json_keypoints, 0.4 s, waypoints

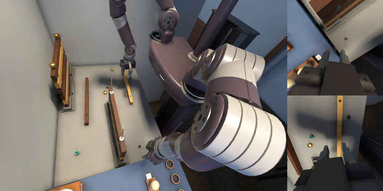R 216 -244 868, 1 -6 -100, -99 -11 -1, 44. L 246 312 890, 17 -18 -97, -71 -70 0, 35. Base. Camera 433 435 1522, -33 -55 -76, -93 30 19
{"right": {"points": [214.3, -236.6, 987.7, 247.6, -240.4, 868.1, 184.1, -247.6, 867.8]}, "left": {"points": [226.0, 332.8, 1006.5, 226.6, 292.6, 890.2, 265.6, 330.8, 890.0]}, "base": [0.0, 0.0, 0.000]}

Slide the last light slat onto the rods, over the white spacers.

{"right": {"points": [195.2, -258.1, 971.9, 228.5, -260.2, 852.2, 164.2, -256.8, 851.6]}, "left": {"points": [225.9, 332.5, 1006.6, 226.5, 292.4, 890.2, 265.5, 330.6, 890.1]}}
